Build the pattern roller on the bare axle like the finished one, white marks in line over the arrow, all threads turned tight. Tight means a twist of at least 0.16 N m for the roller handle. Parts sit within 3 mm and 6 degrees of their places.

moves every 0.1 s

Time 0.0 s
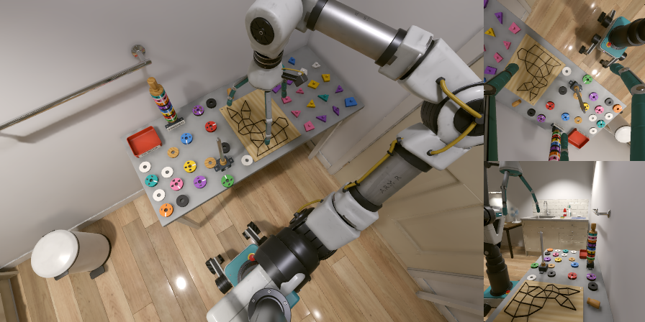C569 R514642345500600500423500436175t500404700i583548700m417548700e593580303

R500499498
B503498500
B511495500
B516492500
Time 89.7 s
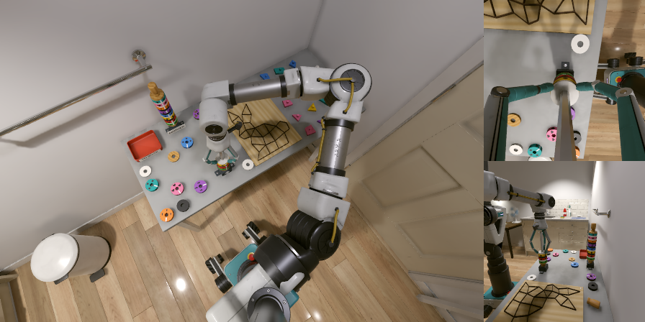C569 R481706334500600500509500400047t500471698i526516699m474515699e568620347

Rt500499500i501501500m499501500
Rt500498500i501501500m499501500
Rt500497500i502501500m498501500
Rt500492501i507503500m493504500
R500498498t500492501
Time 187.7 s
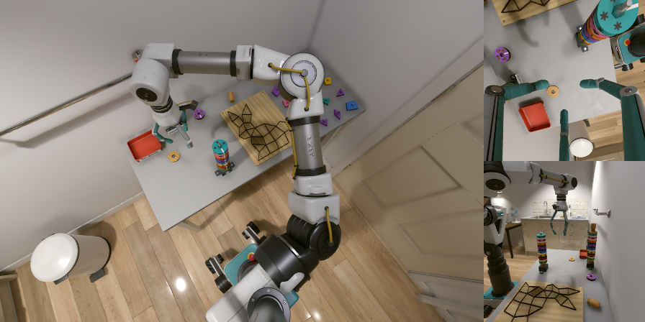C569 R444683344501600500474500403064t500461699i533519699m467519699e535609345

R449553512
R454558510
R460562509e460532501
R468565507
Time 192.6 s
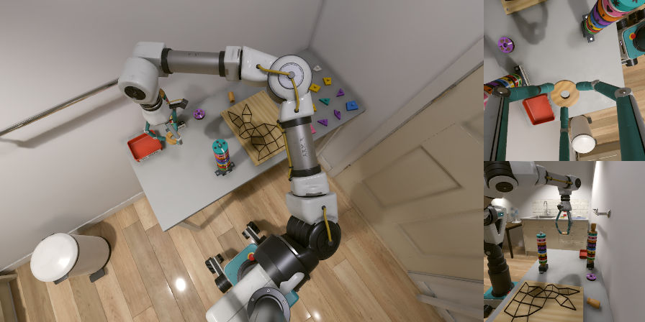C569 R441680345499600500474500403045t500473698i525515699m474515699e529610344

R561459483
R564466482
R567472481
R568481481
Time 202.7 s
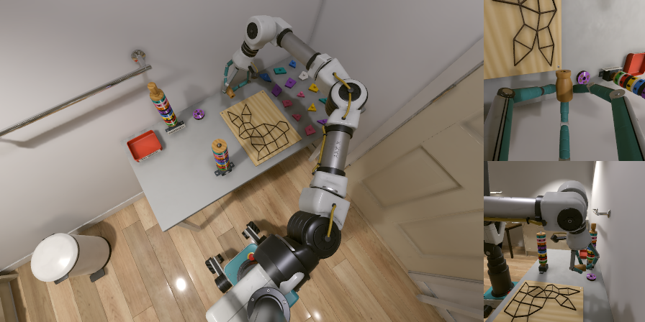C569 R485697410455589491411455496025t500478699i518511699m488507697e577638349

R502450441503462537500m505496498
R502453439506463540500
R502456437509466543500
R501459435511469545500
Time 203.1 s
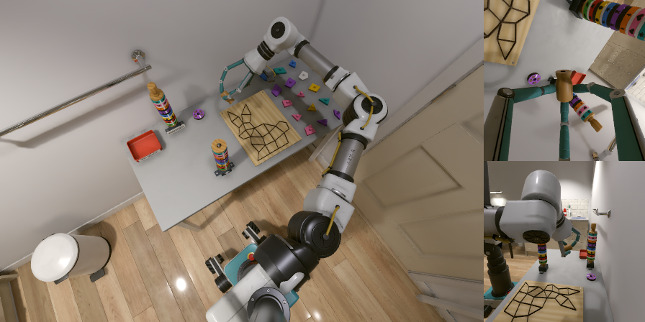C569 R484680388430564470448425461025t500478699i518511699m488507697e593646342

R500462433513474546500
R499465431514478546500
R498469428515483545500
R498473426515487544500i490486495m504496498
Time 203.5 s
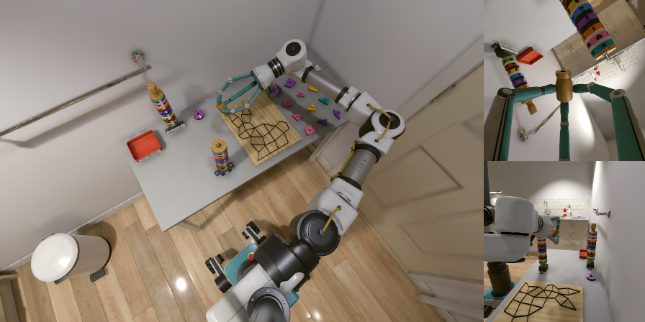C569 R482666365415529456504420440025t500478699i518511699m488507697e607652333

R498480424514492541500
R497486426512495537500
R497493438509497528500
R497498453506499520500
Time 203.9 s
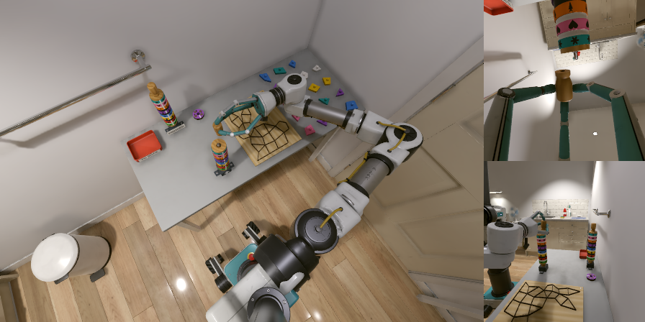C569 R481659341413499451540439431025t500478699i518510699m489507697e617653323

R499500473504500511500t500509498i491489497m501498500
R500500487502500505500t500507498i493491497m499499500
R500499495
Rt500509498
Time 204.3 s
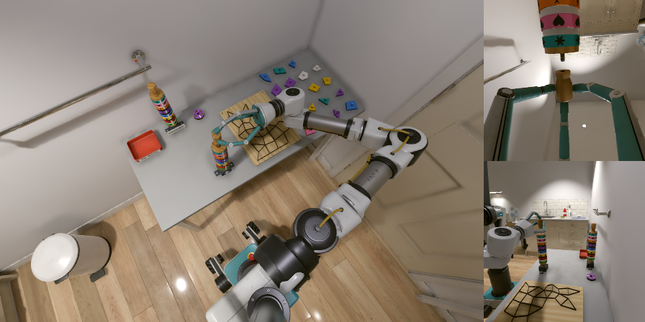C569 R481658335413492451545445429026t500478699i519511699m487507697e619653321

hold
hold
Ri491490497e499504501
hold
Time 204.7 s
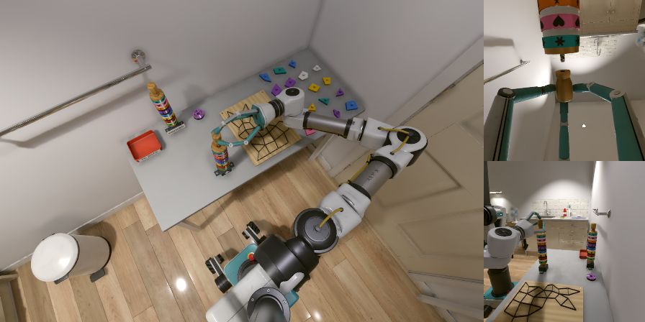C569 R481658335413492451545445430026t500478699i519511699m487507697e619653321

hold
R500502498t500509497i491489496m502499500
R501505498499500499500
R500508498t500510497
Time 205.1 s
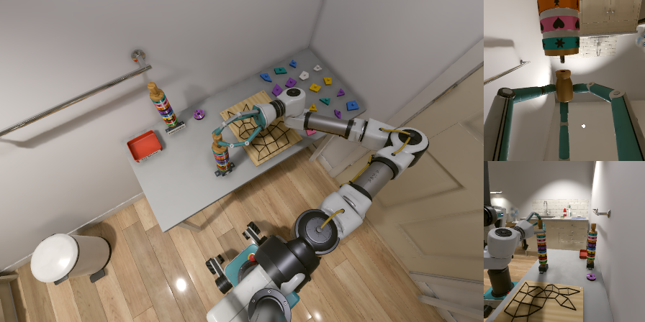C569 R482659334413492451545445430026t500478699i519511700m487507698e620653320

R500506499i490488496m502498499
hold
R500501499i490488495m503498499
Rt500509498i489487495
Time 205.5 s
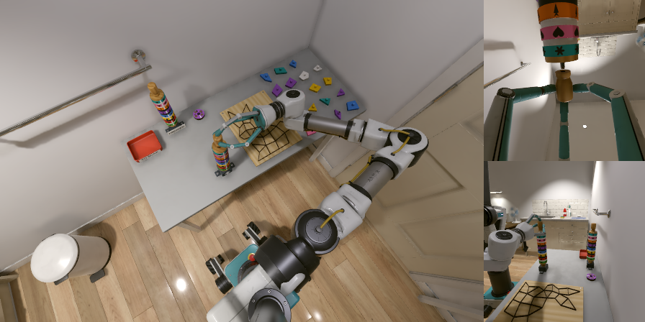C569 R482660334413492451545444430026t500479699i519511700m487507697e620654320

hold
Ri490488496
hold
R499499498
R499499497
R499501497
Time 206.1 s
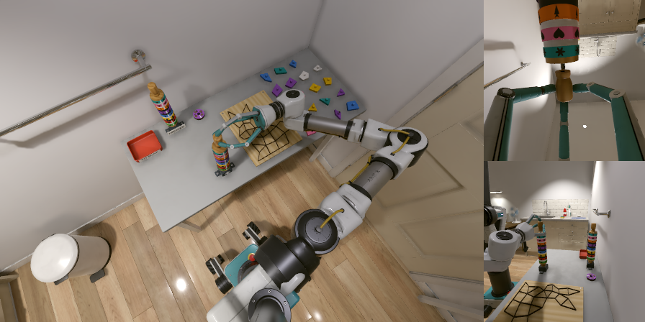C569 R482661334413492451545444430026t500478699i518511700m488507697e620654320

R499502497
R500503498
R500504498
R500504498
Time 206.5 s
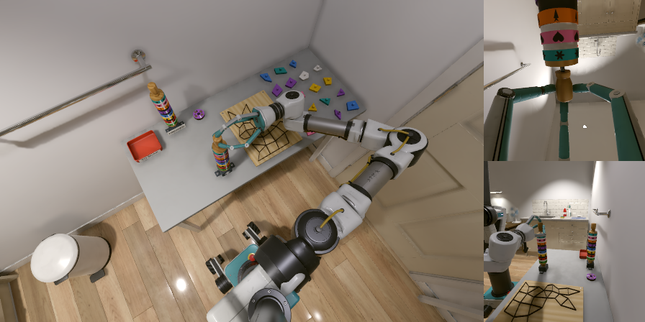C569 R482662334413492451545444430026t500478699i518511700m487507697e620654320

R500504499
R500503499i489488495m502499499
R500503499
R500502498t501510497i490488495
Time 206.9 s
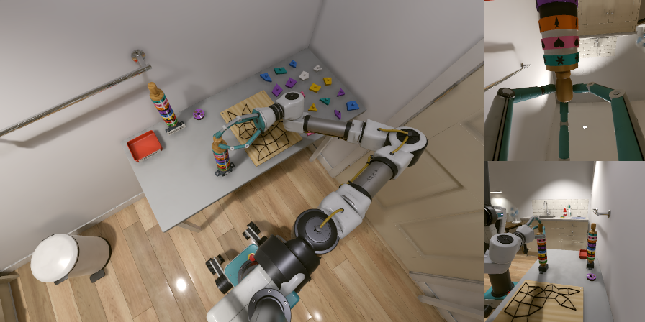C569 R482663334413492451545444430026t500478699i518511699m487507697e620654320

hold
Rm504498499
R500499498i490486495m505497498
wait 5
R500498498t501508498i491489496m504498499
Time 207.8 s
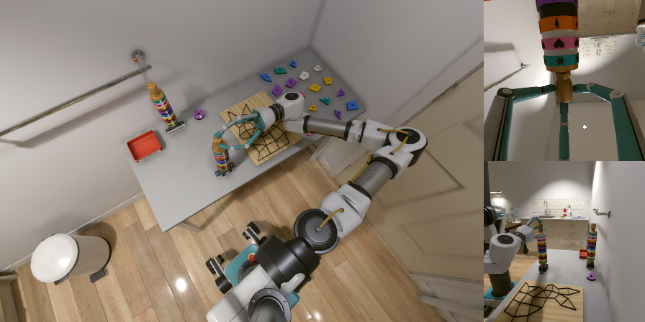C569 R482664334413492451545444430025t500478699i518511699m487507697e620654320

R499498498500500499500t500503500i496495499m501499500
R499496498503499494500t500499500i501500500m499500500
R499495497506499488500t500499500i501501500m499501500
R499492496513499478500t500499500i502501500m498501500
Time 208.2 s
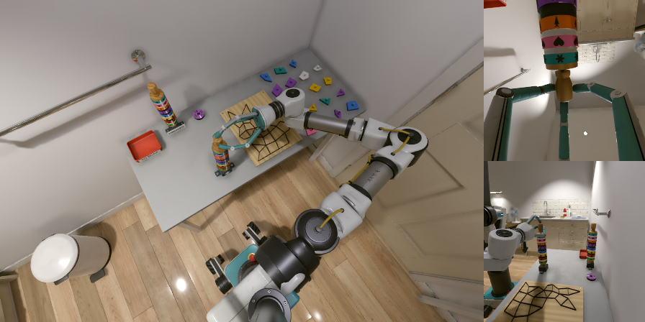C569 R481663333414501450541444428029t500476699i519512699m486507697e620653320

R498491496518499470500t500498500i502501500m498502500
R497489497525498467500t500496500i504502500m495503500
R496490498531496469500t500490499i509505500m488507501
R496492499542488480500t500483499i513507500m483510502
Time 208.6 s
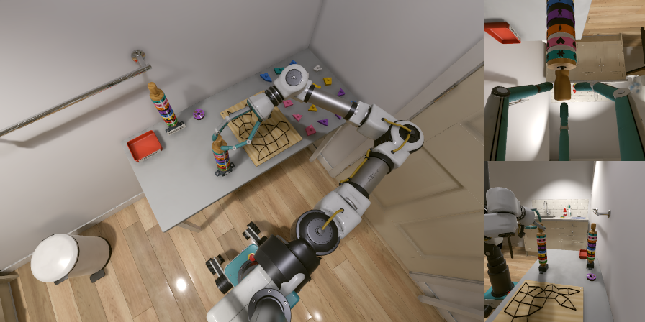C569 R481663332423544454526456414047t500467699i526516700m478513698e616652325

R496493499550478491500t500487500i512506500m484509502
R496494498554466499500t500495501m490506501
R496494498554459501500e465486528
R496495497551454500500e460483528
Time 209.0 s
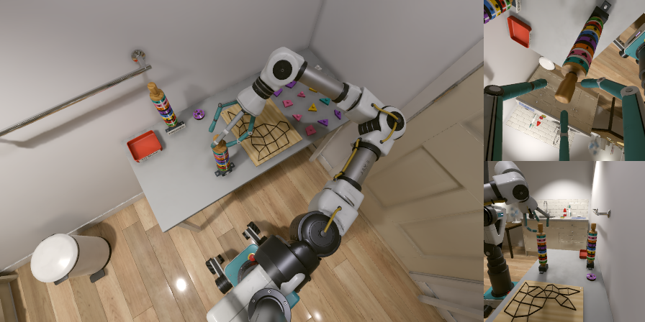C569 R481664333440572464558508419069t500458700i535520699m465520699e604648335

R495495496548451498500e457480527
R495495495544448496500e453479526
R494495496541445494500
R495496496537443492500
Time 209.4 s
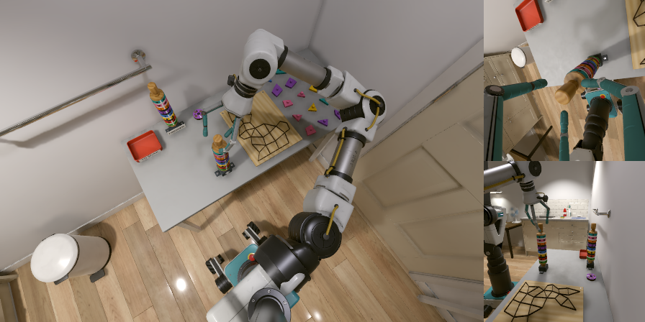C569 R481664333463590477592533478069t500459700i535520699m465520699e588641344

R495496495534441490500
R495496495529439487500e446476515
R494497495526437485500e451468509
R494497496521436485500e464458500
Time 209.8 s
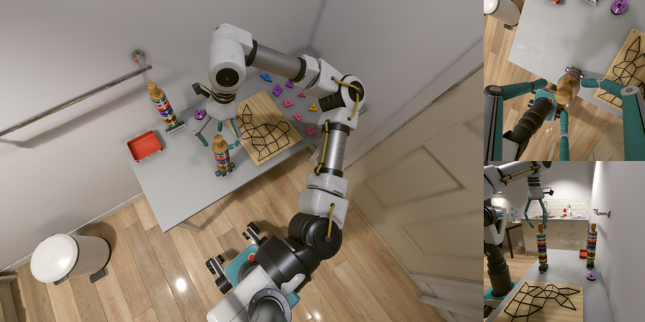C569 R482663333488599492584514553069t500459700i535520699m465520699e571633350

R496497495516435487500e477454493
R499498496510435492500e492464491
R499499498504436496500e499478493
R500499500501446499500
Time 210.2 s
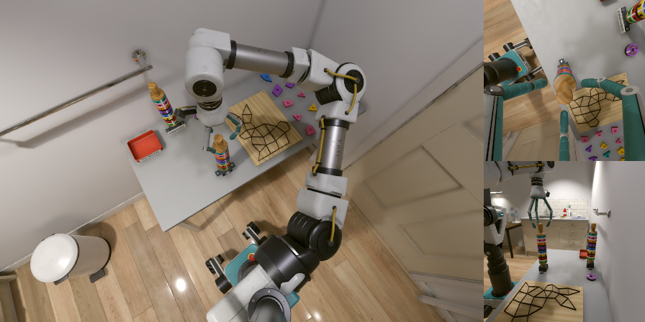C569 R482664334501600500526500596069t500459700i535520699m465520699e564620348

R500499499500460500500
R500499498500477501500
R499499498500489500500
hold
